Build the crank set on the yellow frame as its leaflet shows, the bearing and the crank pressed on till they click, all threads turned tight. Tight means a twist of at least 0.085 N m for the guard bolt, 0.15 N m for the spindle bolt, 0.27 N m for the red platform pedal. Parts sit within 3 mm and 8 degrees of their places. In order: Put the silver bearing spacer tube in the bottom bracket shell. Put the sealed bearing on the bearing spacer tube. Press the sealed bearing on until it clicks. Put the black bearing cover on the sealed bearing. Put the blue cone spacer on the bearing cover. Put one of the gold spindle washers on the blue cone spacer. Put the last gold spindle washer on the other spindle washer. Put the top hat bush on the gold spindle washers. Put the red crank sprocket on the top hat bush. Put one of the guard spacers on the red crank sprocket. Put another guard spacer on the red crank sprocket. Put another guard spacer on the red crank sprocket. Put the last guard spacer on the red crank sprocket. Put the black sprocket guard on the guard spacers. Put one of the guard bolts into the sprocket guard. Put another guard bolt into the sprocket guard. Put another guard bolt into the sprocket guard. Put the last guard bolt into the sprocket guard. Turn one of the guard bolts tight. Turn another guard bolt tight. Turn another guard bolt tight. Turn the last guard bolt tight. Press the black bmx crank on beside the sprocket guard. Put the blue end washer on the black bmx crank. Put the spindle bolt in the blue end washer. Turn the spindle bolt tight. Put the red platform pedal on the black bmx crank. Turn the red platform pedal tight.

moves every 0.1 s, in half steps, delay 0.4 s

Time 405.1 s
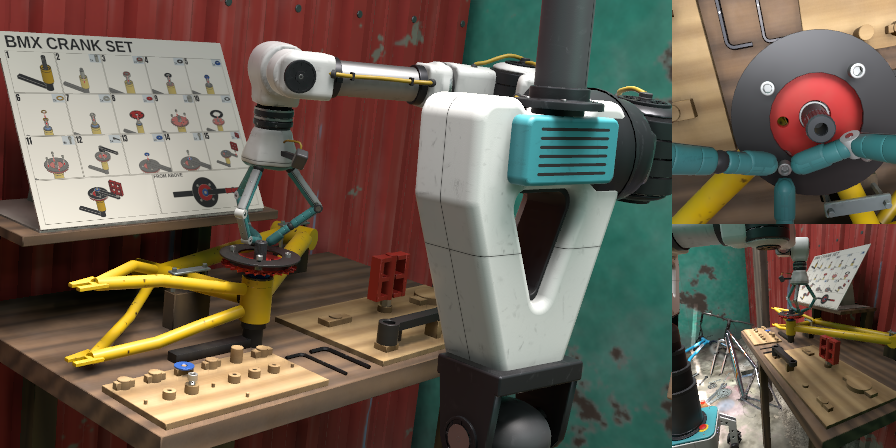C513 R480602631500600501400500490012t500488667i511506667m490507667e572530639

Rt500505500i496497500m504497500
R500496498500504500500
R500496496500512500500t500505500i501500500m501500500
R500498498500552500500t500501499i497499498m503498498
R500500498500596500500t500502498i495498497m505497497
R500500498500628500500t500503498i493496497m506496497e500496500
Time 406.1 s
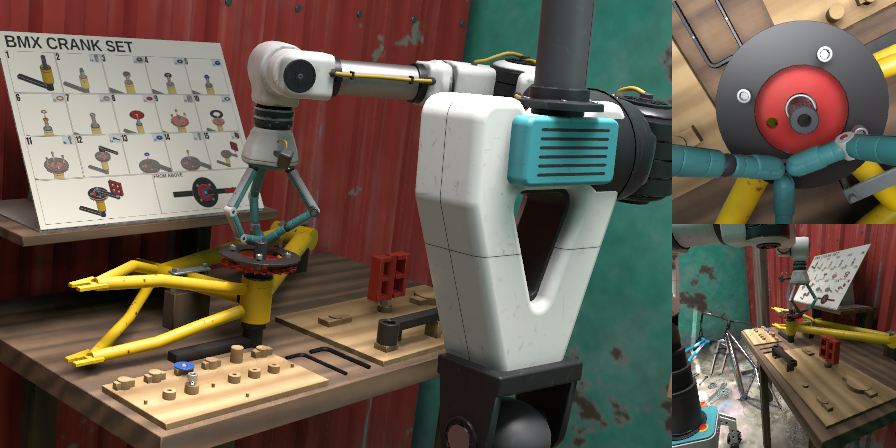C513 R480602631500600500404500529003t500494666i508504667m493505667e572529639

R500498496502640500500
R500498496502640500500t500507496i490496494m509493494
R500500496500642500500i489495493m510493493e502496500
R500500498500642500500
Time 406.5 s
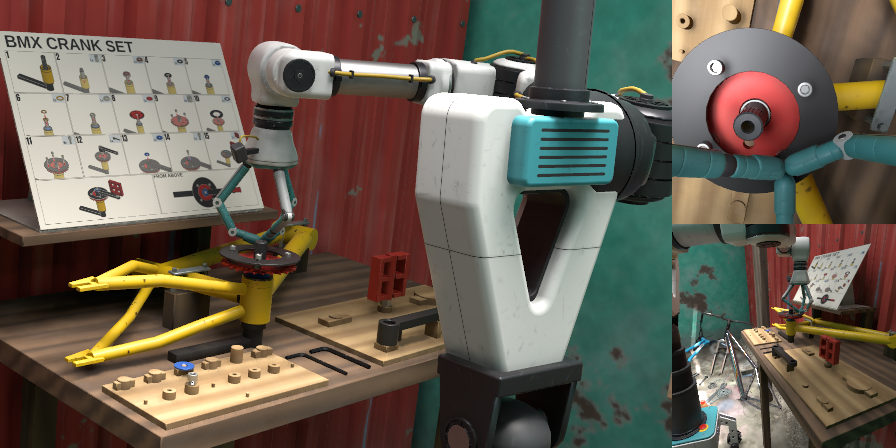C513 R481602631500600500472500596002t500494666i508503667m493505667e572528639

R498498496502632500500t500508495i487495492m511491492
R498498496502592500500
hold
hold
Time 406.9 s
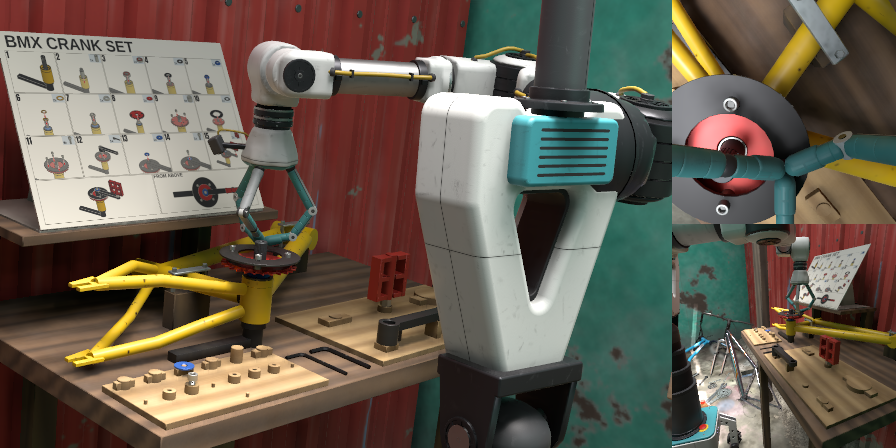C513 R481602631501600500556500583002t500494666i508503667m493505667e572527639

hold
hold
hold
hold
